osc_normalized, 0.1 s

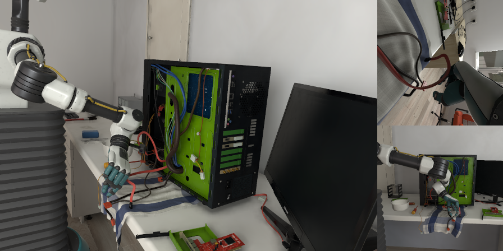R 211 -603 788, -57 -7 -82, 12 -99 0, 8, tips 15 30 124, 16 64 126, 6 44 74, -10 40 66, -21 39 60. Camera -17 -1414 1188, 52 83 -21, 85 -52 6

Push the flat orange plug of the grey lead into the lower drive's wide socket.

[0.015, 0.002, -0.007, 0.005, -0.027, 0.013, 0.83, 0.000, 0.000, 0.000, -0.001, -0.007, -0.002, 0.000, 0.000, 0.000, 0.000, 0.000, 0.000, 0.000, 0.000, 0.000]
